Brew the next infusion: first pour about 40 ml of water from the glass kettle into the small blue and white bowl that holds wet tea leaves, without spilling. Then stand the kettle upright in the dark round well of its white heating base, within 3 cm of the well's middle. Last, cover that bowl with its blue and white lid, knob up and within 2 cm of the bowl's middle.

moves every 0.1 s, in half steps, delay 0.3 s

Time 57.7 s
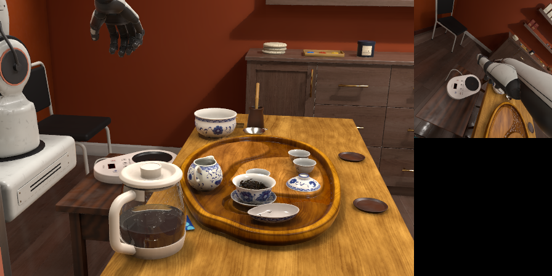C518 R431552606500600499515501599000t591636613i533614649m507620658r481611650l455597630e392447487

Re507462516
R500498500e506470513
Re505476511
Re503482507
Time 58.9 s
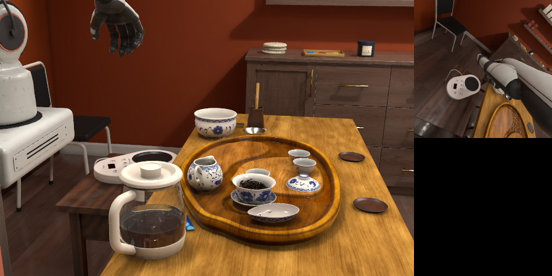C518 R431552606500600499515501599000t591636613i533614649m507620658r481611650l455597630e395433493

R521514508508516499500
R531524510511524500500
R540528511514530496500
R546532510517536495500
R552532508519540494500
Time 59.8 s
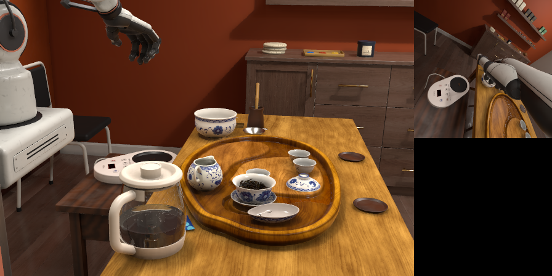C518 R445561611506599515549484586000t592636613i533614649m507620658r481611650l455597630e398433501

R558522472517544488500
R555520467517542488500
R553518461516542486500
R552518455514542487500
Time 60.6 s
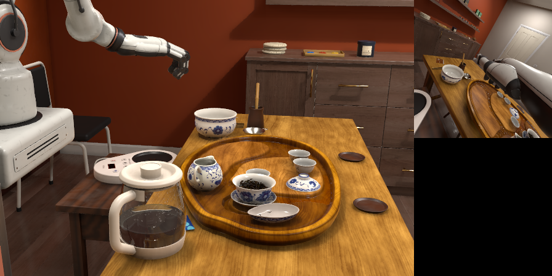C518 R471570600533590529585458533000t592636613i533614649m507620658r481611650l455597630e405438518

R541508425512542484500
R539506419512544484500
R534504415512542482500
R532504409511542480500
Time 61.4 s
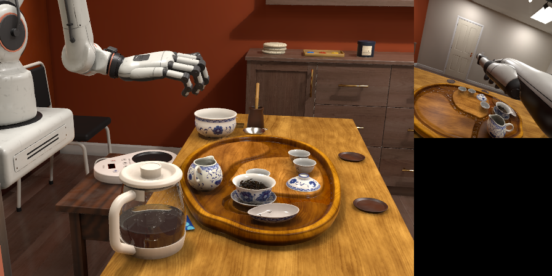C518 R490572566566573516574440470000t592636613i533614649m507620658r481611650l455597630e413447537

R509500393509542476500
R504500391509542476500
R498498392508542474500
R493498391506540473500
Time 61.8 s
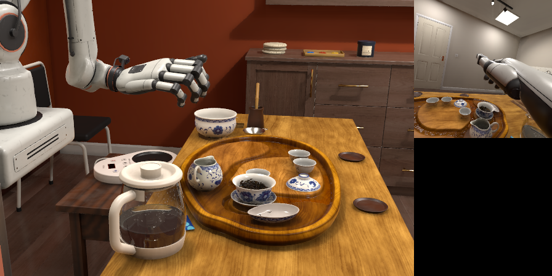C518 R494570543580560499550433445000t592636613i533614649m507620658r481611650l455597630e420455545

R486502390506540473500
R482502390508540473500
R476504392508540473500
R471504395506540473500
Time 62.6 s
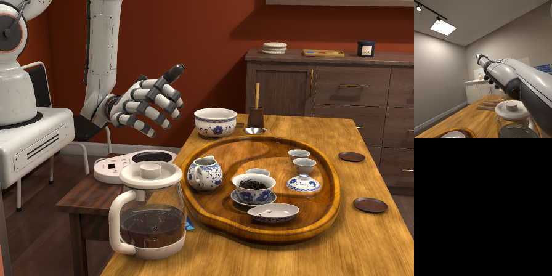C518 R489569494585531457486435426000t592636613i533614649m507620658r481611650l455597630e443473549

R490502478
R497500493501504497500
hold
hold
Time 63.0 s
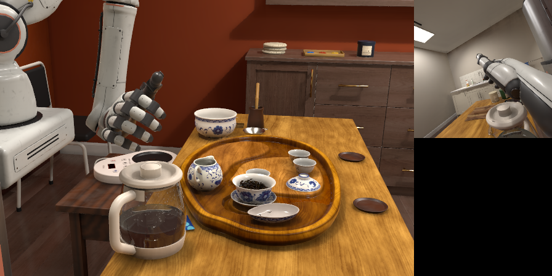C518 R484570482581522446468439427000t592636613i533614649m507620658r481611650l455597630e449478547

R492502486501504497500
R485504472502508490500
R478508455502514486500
R472512442503518481500
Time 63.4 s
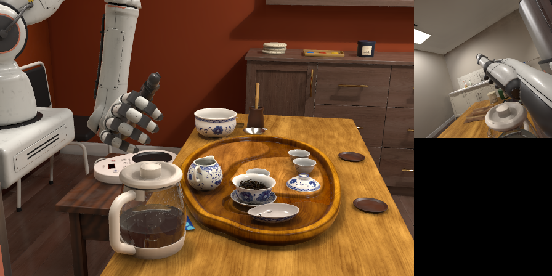C518 R484570482581522445467440427000t592636613i533614649m507620658r481611650l455597630e450478546

R463518431505518476500
R457522423507518471500
R454530422510512469500
R457536423512506468500
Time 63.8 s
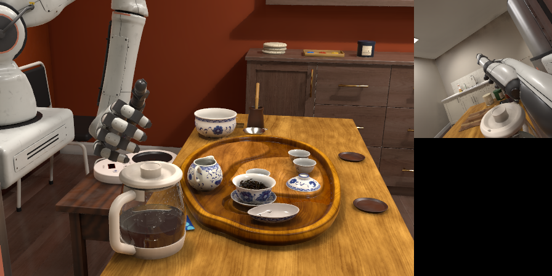C518 R479572471577513437452447431000t592636613i533614649m507620658r481611650l455597630e459485542

R463542431516500471500
R476546445520492476500
R490546458523488479500
R501546469525486482500
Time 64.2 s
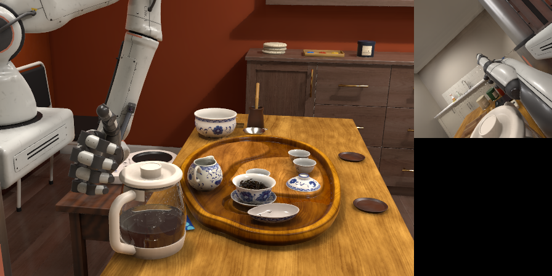C518 R469578453574499433437466431000t592636613i533614649m507620658r481611650l455597630e471498531

R508544479527486486500
R512542488527486488500
R515540495524486489500
R516536497522486490500
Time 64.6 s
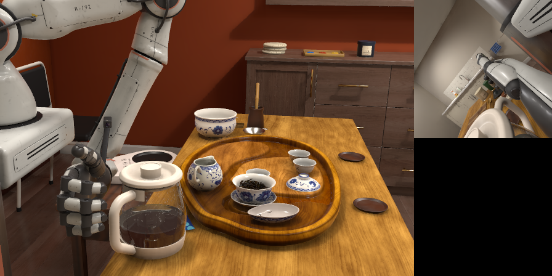C518 R468589445580496441441489420000t592636613i533614649m506620658r481611650l455597630e476506523

R515530500519490494500
R513526501515492495500
R510518502512492497500
R505512502508494499500
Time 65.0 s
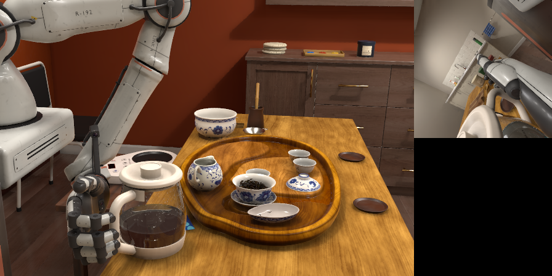C518 R472598444586497449450509414000t592636613i533614649m506620658r481611650l455597630e478509519

R503506501504498500500
hold
hold
hold
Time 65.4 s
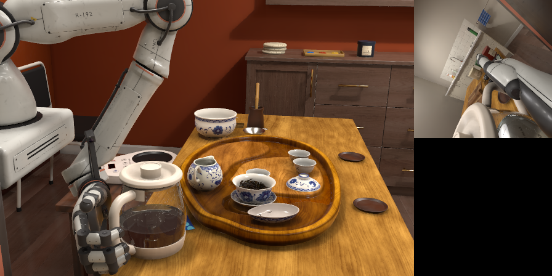C518 R474602444588498453454517413000t592636613i533614649m507620658r481611650l455597630e479510518

hold
hold
R498498501
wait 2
R503502507i500492494m500491493r501491493l501493494
R507504516i500489495m500488494r501489495l501491495
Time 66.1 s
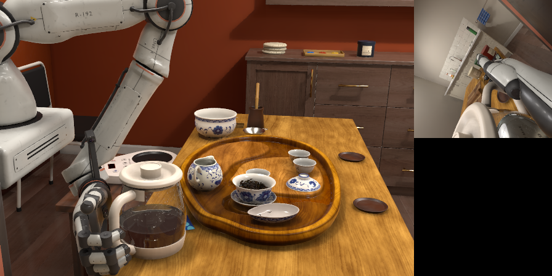C518 R474602444588499453454517413000t592636613i533614649m507620658r481611650l455597630e479510518

R512504523500498500500i500493495m500492495r500493495l501494495
R518504525t498501500i500495497m500494497r500495497l501496498
R516504521t494503499i500495497m500495497r500495497l501496498
R509502516t493504499i500495497m500494497r500495497l500496498
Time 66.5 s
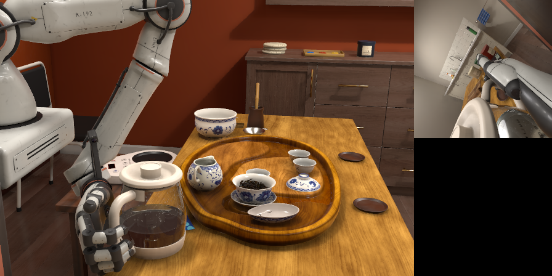C518 R476602447589499454455517413000t592636613i533605643m507609652r482601645l456589624e477510522

Rt502499500i500497500m500497500r500497500l500498499
R501500502
hold
Ri499486487m500484486r501485486l501489488
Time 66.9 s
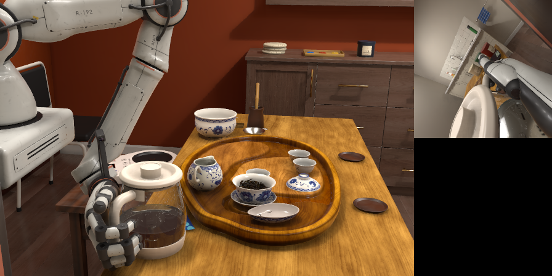C518 R478603451589499454455517413000t586639612i533599640m507603649r482596641l457585622e475509526

hold
Ri500487487m501486485r501487485l501490488
Ri500491486m501490484r500491485l501493487
Ri500492485m500491484r500501502l500501501
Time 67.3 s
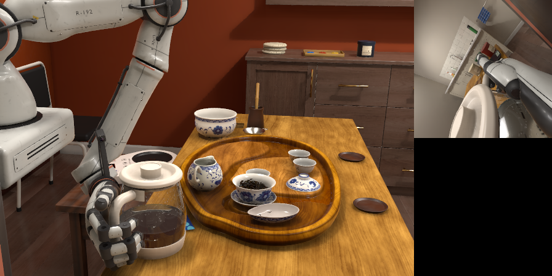C518 R478603451589499454455517412000t591636613i532588630m507590638r483583630l458576612e475509526

Ri500492485m499490484
Ri500491485m500490483
Ri500492485m500491483
Ri500500499m500500499r500499498l500499499
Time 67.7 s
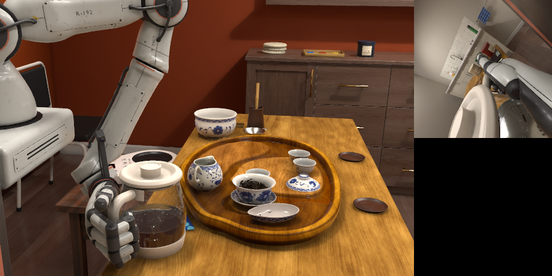C518 R478603451589499454455517412000t591636613i532577612m507578618r483581627l458574609e476509526

Rt499501500i500500501m500500501r500498498
Rt496502500i500501500m500501500r500498497l500499498
Rt494503499i500500499m500500499r500498497l500499498
Rt494503499i500500499m500500499r500498497
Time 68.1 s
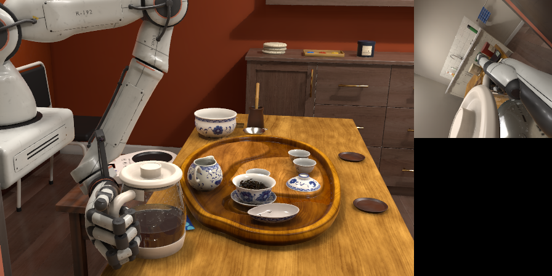C518 R478603451589499454455517412000t591636613i532572604m507572609r483581628l458574610e476509526

Rt494502499i500500499m500500499r500498497l500499498
Rt494502499i500500499m500500499r500498497l500499498
Rt495502499i500500498m500500498
Rt496502499m500500498r500499498
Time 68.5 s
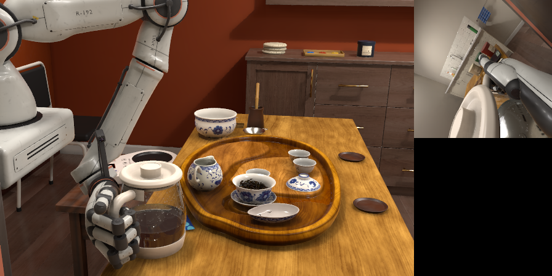C518 R478603451589499454455517412000t584639612i532571602m507572607r483579624l458573608e476509526

Rt497501499i500500498r500499498
Ri500500498m500500498
Rm500500498r500499498
Rt499500500i500500498
Rm500500498r500499498
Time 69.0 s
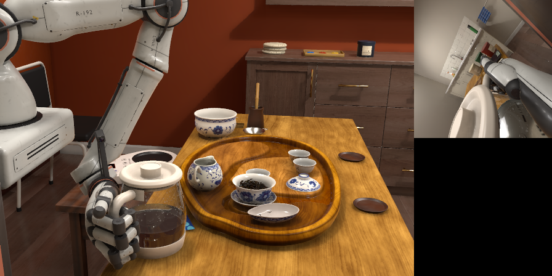C518 R478603451589499454455517412000t577642610i532571599m507572603r483578620l458573607e476509526

Ri500500498
Rm500500498r500499498
Rm500500498
Ri501500498r500499498
Rm500500498
Rr500499498
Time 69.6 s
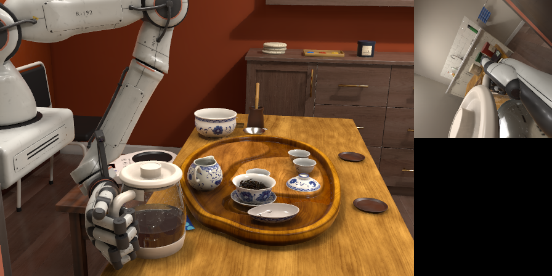C518 R478603451589499455455517412000t576642610i532571597m507572600r483577618l458572607e476509526

Ri500500498m500500498
Rr500499498
Rm500500498
Ri500500498r500499498l500499499
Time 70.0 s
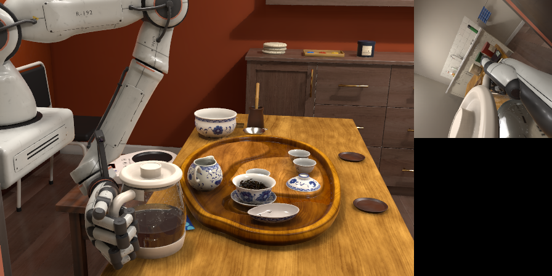C518 R478603451589499455455517412000t576642610i533571596m507573598r483576616l458572607e476509526

Rm500500498
Rr500499498
Ri500500498m500500498
Rr500499498
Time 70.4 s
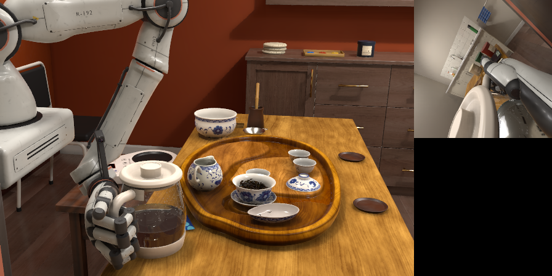C518 R478603451589499455455517412000t576642610i532570595m507573597r483576614l458571607e476509526

Rm500500498
Ri500500498r500499498
hold
Rm500500498r500499498
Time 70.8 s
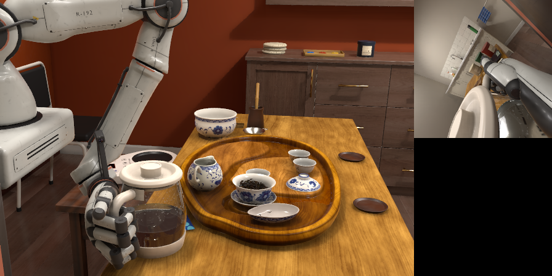C518 R478603451589499455455517412000t576642610i532569594m507573595r483575612l458571607e476509526

Ri500500498l500499499
Rr500499498
hold
Ri500500498m500500498r500499498
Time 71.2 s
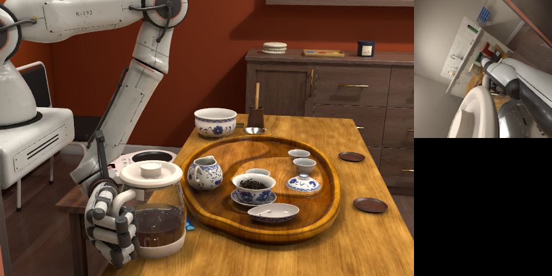C518 R478603451589499455455517412000t576642610i532569593m507573594r483575611l458571606e476509526

hold
Rr500499498
hold
Rm501500498r500499498
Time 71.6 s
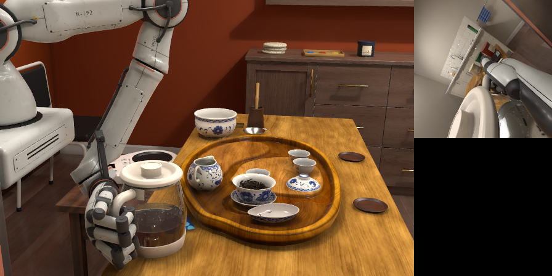C518 R478603451589499454455517412000t577642610i532568592m507572593r483574609l459570606e476509526

Ri500500498
hold
Rm500500498r500499498
R500496500t504499501
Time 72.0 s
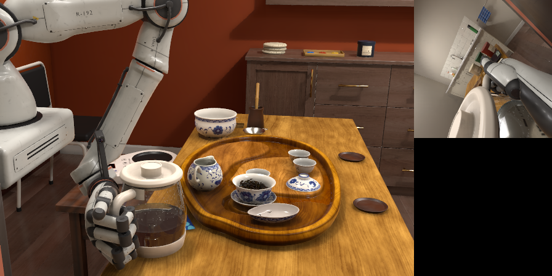C518 R478603451589499455455517412000t577642610i532568591m507571592r483574607l459570606e476509526

R500492500502502499500t508497502
R501486502t511496502i501500498m500500498r500500498l500499499
R498480501504500500500t509496502
R499476498506500499500
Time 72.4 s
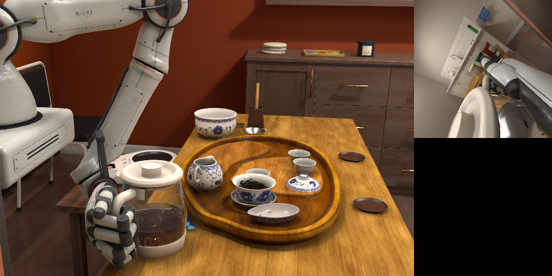C518 R478603451589498454455517412000t581640611i532567590m507571592r483573606l459570606e476509526

R499470498t504498500i500501498m500500498r500499498
R501464497508500499500t502499500i501502498r500499498l500499499
R503456497512500497500i501502498
R504458494512500497500i501502497m500500498
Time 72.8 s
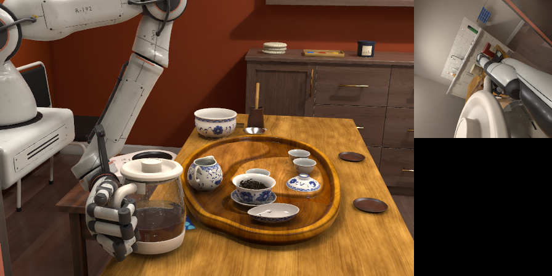C518 R479598451589497454455517412000t590636613i532564589m507570591r482574604l459569605e475505525

R505468496513500499500r500499498
R503480497l500500499
Ri501502497m500500498
Rr500500498
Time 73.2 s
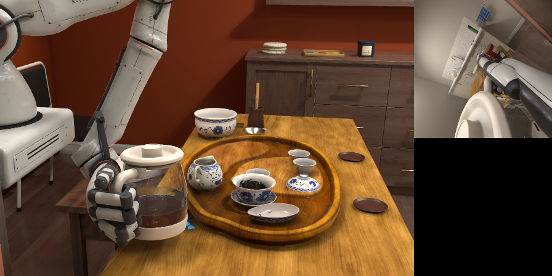C518 R480591450589497454456521413000t592636613i531563587m507569589r482574603l459568604e474495522

R498496501
Ri501502497m500500498l500500499
R497496499512500501500r500500498
R500494500
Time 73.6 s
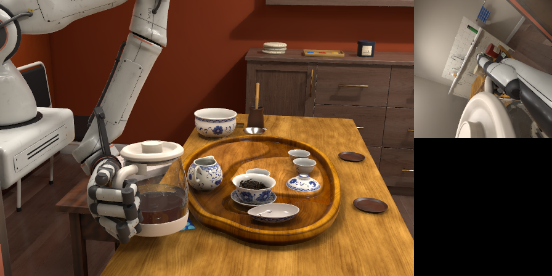C518 R480590450589496454456521413000t592636613i531562586m507569588r482575601l459568604e474494522

R512492501512500503500
R523488503511500504500m500500498r500500498
R535482504509500505500
R547480508507498506500
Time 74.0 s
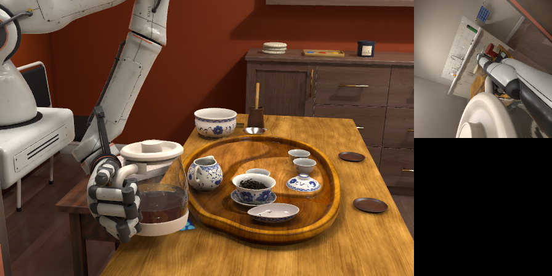C518 R481589450589497454456522413000t592636613i531562585m507568588r482576600l459568603e473492521

R561476510506498508500i501502497
R570470510504498509500r500500499
R578466513501498508500
R582466516500498509500i502502497
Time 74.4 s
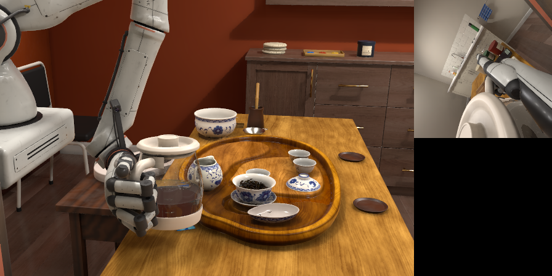C518 R492586451589500455456519412000t592636613i531561585m507568587r482577599l459568603e471484517

R584462517494496511500m500501498r500500499
R579462515491496515500
R566462517488498516500
R551464517485498515500r500500499
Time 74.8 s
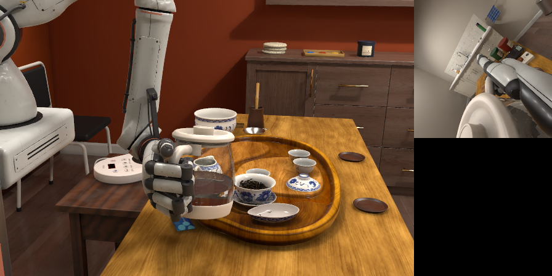C518 R510580455590502456456509410000t592636613i531561584m507568587r482577598l459568603e468477513

R537470519482498514500i501502497
R525474517480498515500
R516478517480498515500r500500499
R510480517480498515500m500500498l500500499
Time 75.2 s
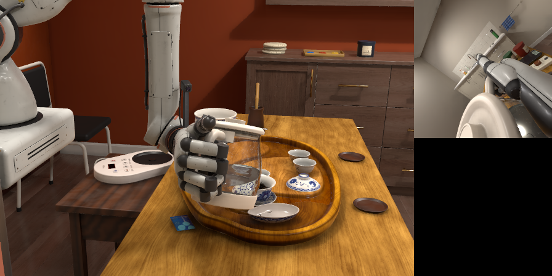C518 R523573458590505456457488410000t592636613i531560583m507568587r482578598l459568603e468476512

R508482518484498514500
R506484519487498510500r500500499
R505488515489500509500i502502497
R504490514491500510500
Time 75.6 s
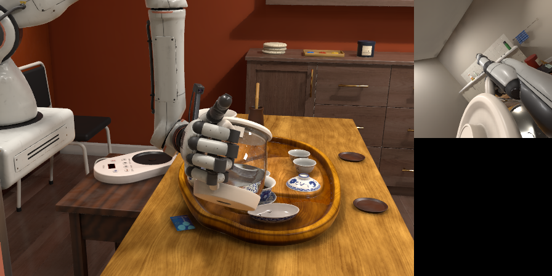C518 R526569462590506456460467414000t592636613i531560583m507567586r482578597l459568602e469479514

R504490509497500508500
R501492506498500505500m500501498
R500494504r500500499
hold
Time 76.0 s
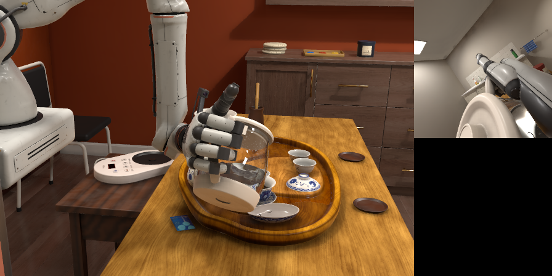C518 R528568465589506455462456419000t592635613i531560582m507567586r482577597l459568602e470481515

hold
Rl500500499
hold
hold
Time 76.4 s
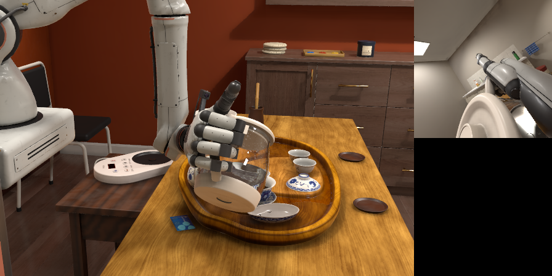C518 R528568466589504455462454420000t592635613i531560582m507567586r482577597l459568602e471482515

R496496500
R495496498
hold
R496494500
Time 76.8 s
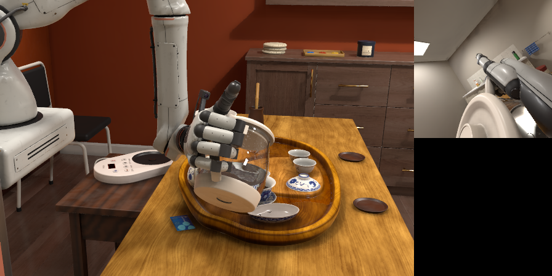C518 R528568466589504456462454420000t592635613i531560582m507567586r482577597l459568602e471482515

hold
hold
hold
hold
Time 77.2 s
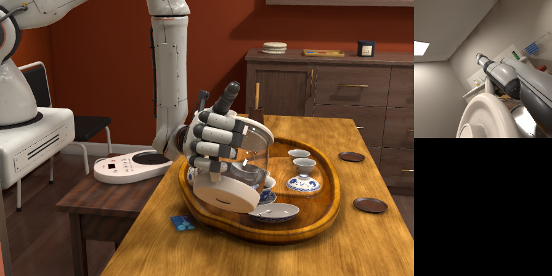C518 R528568466589504456462454420000t592635613i531560582m507567586r482577597l459568602e471482515

hold
hold
hold
hold
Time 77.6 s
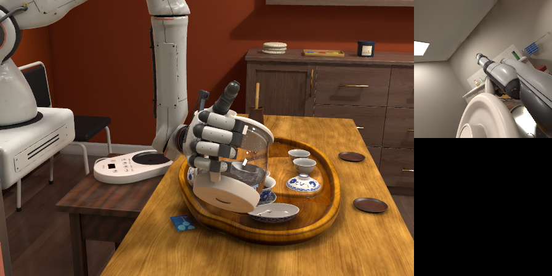C518 R528568466589504456462454420000t592635613i531560582m507567586r482577597l459568602e471482515

hold
R495498504503502507500
R495500509498504510500
R499498513493504510500
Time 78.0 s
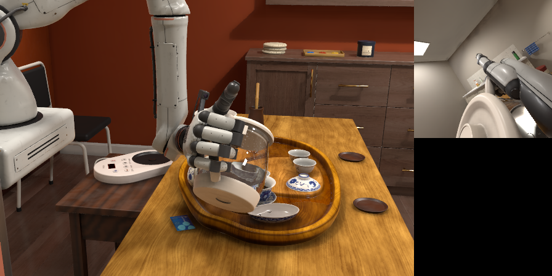C518 R528568466589504456462454420000t592635613i531560582m507567586r482577597l459568602e471482515

R502494514490502511500l500500499
R505492515490500511500r500500499
R505492515490498511500
R506494513493500510500l500500499
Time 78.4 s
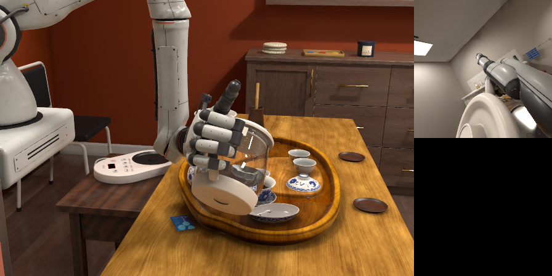C518 R528568468588505453463446425000t592635613i531560582m507567586r482577597l459568602e471485517

R502496510495500509500r500500499
R501494506i501503498
R500494504501498506500m500500498l500500499
R499494503501498506500r500500499
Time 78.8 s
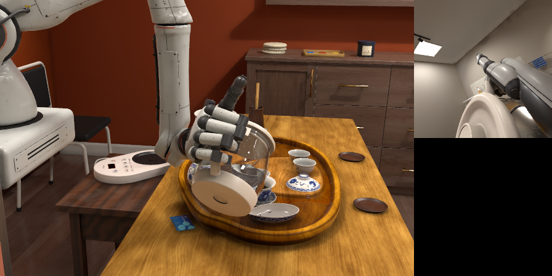C518 R529568471588505452465437430000t592635613i531560582m507567586r482577597l459567601e472487518

hold
Rl500500499
Rm500501498r500500499
R496494500503500507500
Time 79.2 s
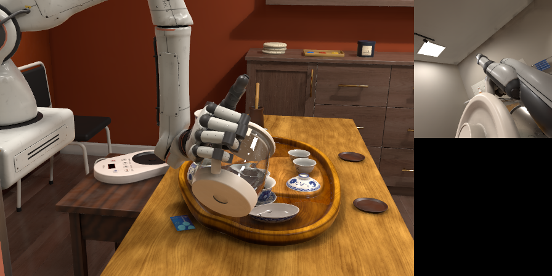C518 R530568472588504453467435432000t592635613i531560582m507566585r482576596l459567601e472488518

Rl500500499
Rr500500499
hold
Rl500500499
